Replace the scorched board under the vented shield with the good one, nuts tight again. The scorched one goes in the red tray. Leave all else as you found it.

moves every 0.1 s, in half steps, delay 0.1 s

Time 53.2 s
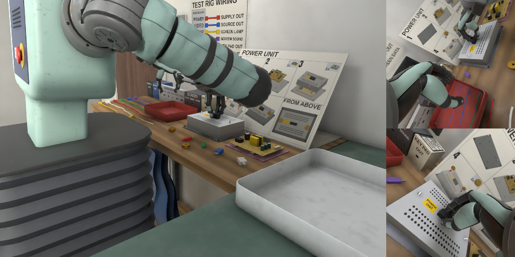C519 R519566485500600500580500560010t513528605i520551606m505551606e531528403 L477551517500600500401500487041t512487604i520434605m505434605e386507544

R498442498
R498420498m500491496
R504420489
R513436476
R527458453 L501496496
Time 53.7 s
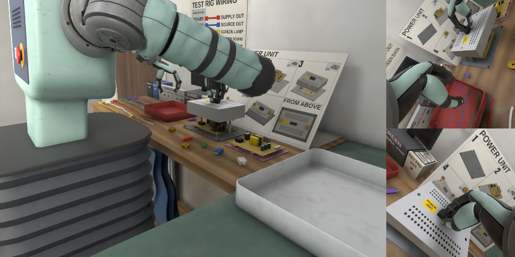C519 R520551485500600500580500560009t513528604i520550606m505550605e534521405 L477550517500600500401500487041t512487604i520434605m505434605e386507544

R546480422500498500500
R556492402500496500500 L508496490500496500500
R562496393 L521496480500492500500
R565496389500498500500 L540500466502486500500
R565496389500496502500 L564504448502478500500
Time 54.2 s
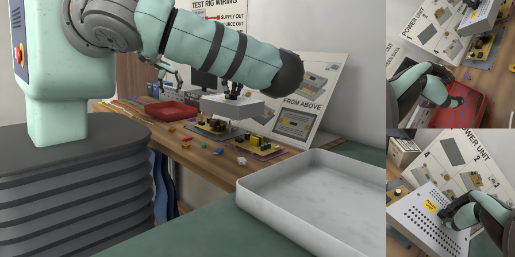C519 R532546464500600500579499561009t513528604i520550606m505550605e541518382 L480550515500600499401500484041t512487604i520434605m505434605e389509544

R565496389498496502500 L581506438500472500500
R564498391498498500500 L589506431500470500500
R563496391498498500500 L591504430502468500500
R563494391500496500500 L589504427502468498500
R561494390500496500500e450446393 L582510432500470498500
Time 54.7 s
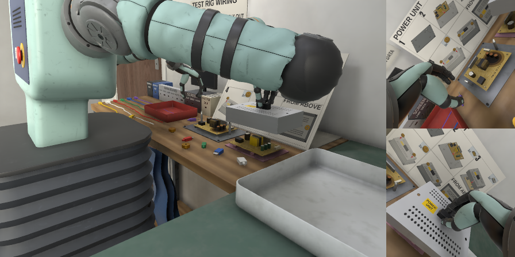C519 R550546434500600500577500564009t513528604i520550606m505550605e537510345 L502553499499600499409499459041t512487604i520434605m505434605e424519538

R560496392t501517493i499491496e448438409 L574518440500474498500
R559496396498498500500 L554526457500480498500
R558494402498496500500 L527530479500490498500
R548492418 L508524493500496498500
R531494443
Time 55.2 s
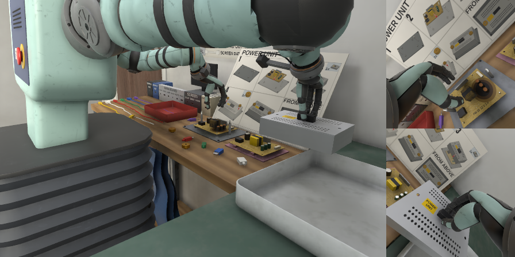C519 R566546407499600500575501566009t512528604i520550605m505550605e523490321 L519558485499600500419499441041t512487604i520434605m505434605e446524523

R515494467500500498500
hold
R499496496
hold
hold
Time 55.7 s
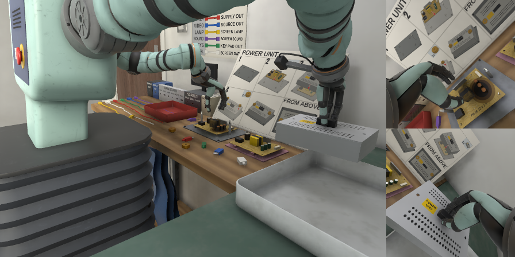C519 R573545396500600500574500567009t512528604i520549605m505550605e519481319 L520561485500600500419500441041t512487604i520434605m505434605e446525522

hold
hold
R494494501 L496498501
hold
L496496501
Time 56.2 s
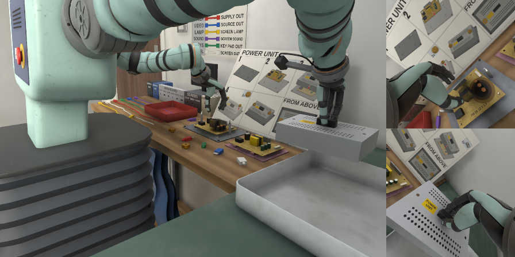C519 R572545396500600500574500567009t512528604i520549605m505550605e519480319 L520561485500600500419500441041t512487604i520434605m505434605e446525522

L496496501
hold
L496500499
L496510499
L498522500
L498534500
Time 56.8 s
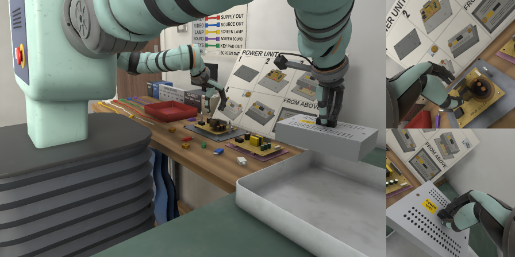C519 R572545396500600500574500567009t512528604i520549605m505550605e519480319 L519562485500600500419500441041t512487604i520434605m505434605e445526522

L496538499
L496532501
L496522501
L496510499
L498502500
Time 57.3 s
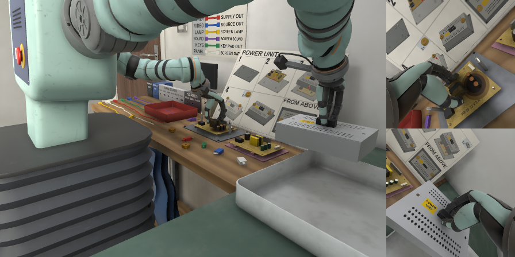C519 R572545396500600500574500567009t512528604i520549605m505550605e519480319 L519571485499600500419500441041t512487604i520434605m505434605e443530521

hold
hold
Lt501497500i500503500m500502500
Lt501495500i500505500m500504500
Rt503517494 Lm500504500
Lt500496500i500505500m501504500
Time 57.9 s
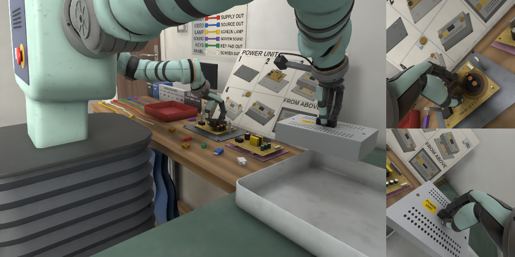C519 R572545396500600500574500567009t512528604i520549605m505550605e519480319 L519572485500600500419500441035t513484604i520437605m505437605e443530521

Lt500496500i500504500m501504500
Li500504500m500504500
Lt500496500i500499500m500504500
Li500499500m500505500
Lt500501500i500501500m500500501
Lt500495499i499504500m500503499
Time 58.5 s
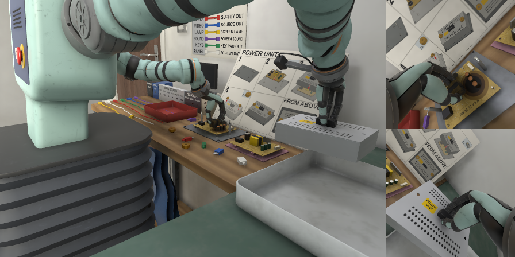C519 R572545396500600500574500567009t512528604i520550605m505550605e519480319 L519572485500600500419500441026t513480604i520440605m506442606e443530521

Lt501488497i499507499m499506498
Lt501483495i499509497m499508496
L496494499i499508498
L496478499t501484496i499509498m500509497
L496456501
L496436501
L495426503
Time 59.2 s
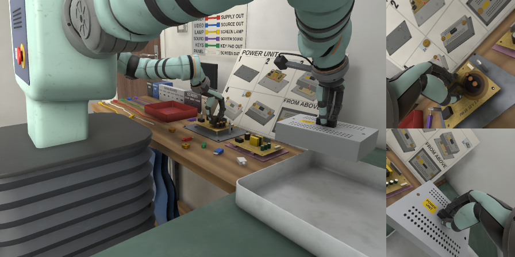C519 R572545396500600500574500567009t512528604i520550605m505550605e519480319 L519568485500600500419500441023t513478604i520443605m505443605e444529521

L484440517
L470464534
L450484561e443484547
L433494582
R494494501 L425498590500502500500
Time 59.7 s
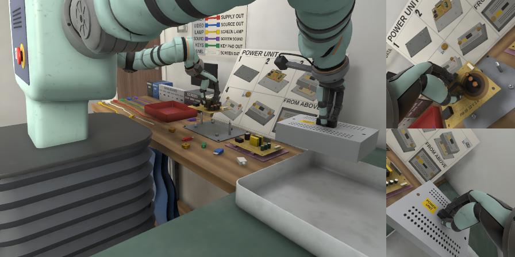C519 R573545396500600500574500567009t512528604i520550605m505550605e519481319 L513556493500600500419500441023t513478604i520443605m506443605e438523529

L423500592
L423498592
L423498590
L425498592
L425500590
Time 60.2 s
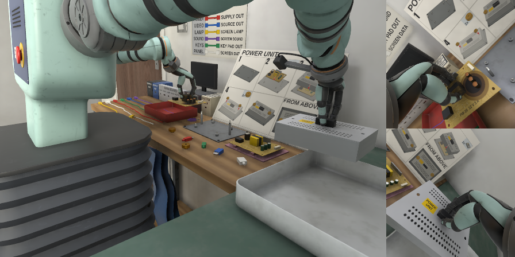C519 R572545396500600500574500567009t512528604i520550605m505550605e519481319 L493556518500600500419500442023t513478604i520443605m506443605e408518542

L431506581500502500500
L442512567
L464520543
L484526519
L495518505
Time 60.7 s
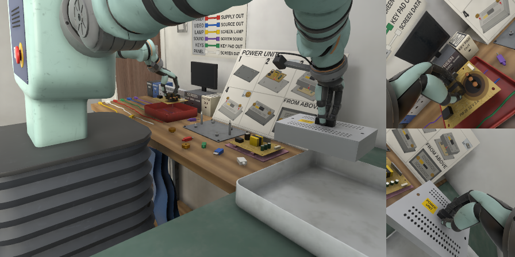C519 R572545396500600500574500567009t512528604i520550605m505550605e519481319 L477558537501600500418500443023t513478604i520443605m506443605e385509543

L498504500
Lt502483495m499508498
hold
hold
hold
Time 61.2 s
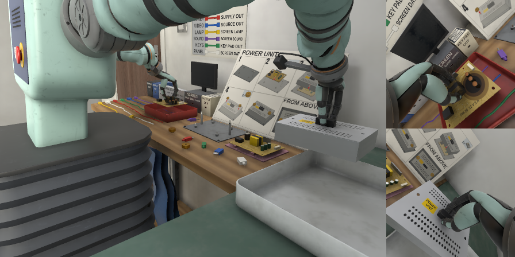C519 R572545396500600500574500567009t512528604i520550605m505550605e520481319 L476562538500600500418500442023t513478604i520443605m505443606e384511543

hold
L500496498
hold
hold
hold
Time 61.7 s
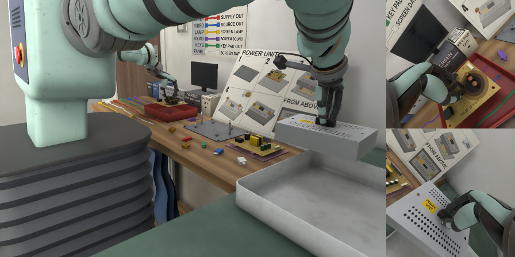C519 R572545396500600500574500567009t512528604i520550605m505550605e520481319 L476562538500600500418500442023t513478604i520443605m505443606e384511543

L498510500502500500500
L498526498503500503500
L498540498503500503500
L498546498503500503500
L497536497
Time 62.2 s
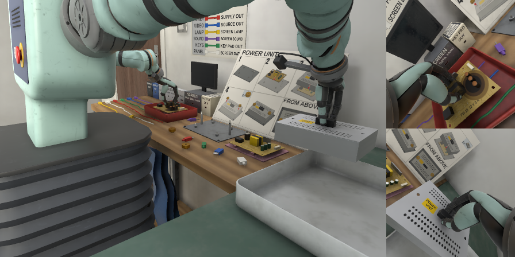C519 R572545396500600500574500567009t512528604i520550605m505550605e520481319 L477569538498600502418500442023t513478604i520443605m505443606e385515542

L496522499
L498508500
hold
hold
Lt500483495
L498500500t500487497i499507499m500506498
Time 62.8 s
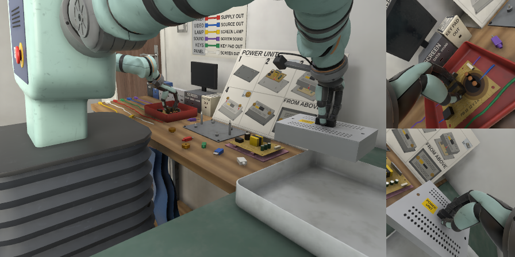C519 R572545396500600500574500567009t512528604i520550605m505550605e520481319 L477574538498600503418500442023t513478604i520443605m505443606e386518541

Lt500496499i500502499m500502499
Lt500501500i500499500m500499500
Lt500501500i500499500m500499500
L498498500t500502500i500498500m500498500
Lt500502500i500497500m500497500
Lt500505500i500494500m500494500
Lt500506500i500494500m500493500
Lm500495500
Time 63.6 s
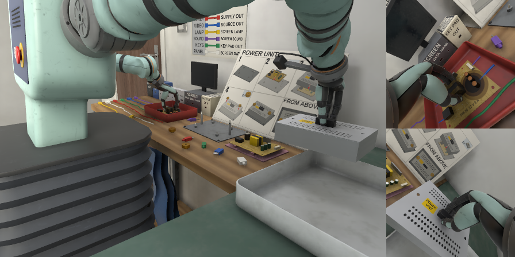C519 R572545396500600500574500567009t512528604i520550605m505550605e520481319 L477574538498600503418500442033t512483604i520437605m505437606e386519540

hold
hold
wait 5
L498494500
L498478500
L498458500498500498500
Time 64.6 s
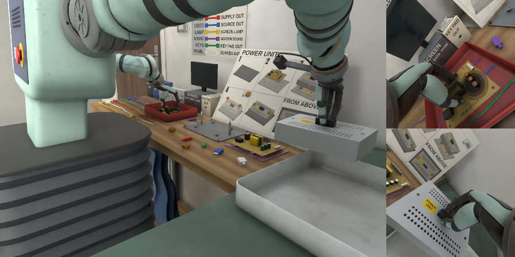C519 R572545396500600500574500567009t512528604i520550605m505550605e520481319 L477573538498600503418500442040t512487604i520434605m505434606e386518541

L501438496497500497500
L507426487497500497500
L522444466
L539468443498500500500
L556484422
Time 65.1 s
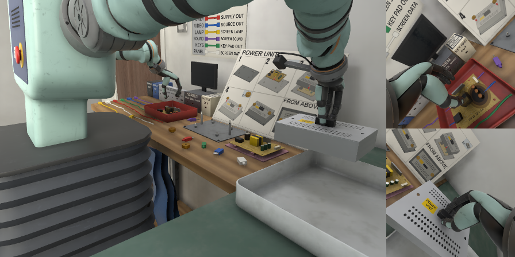C519 R572545396500600500575500567009t512528604i520550605m505550605e520481319 L479559534500600501418500442040t512487604i520434605m505434606e388512543

L565492408
L568494402500498500500
L568494402
L566492402e614520463
L566492404
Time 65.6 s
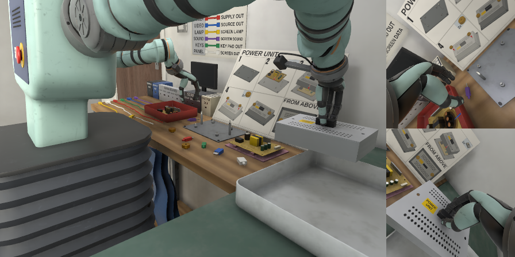C519 R572545396500600500574500567009t512528604i520550605m505550605e520481319 L499557507499600500419500441040t512487604i520434605m505434606e416522538

L566494404
L566494404
L566494404
L565496406498500498500
L565500406
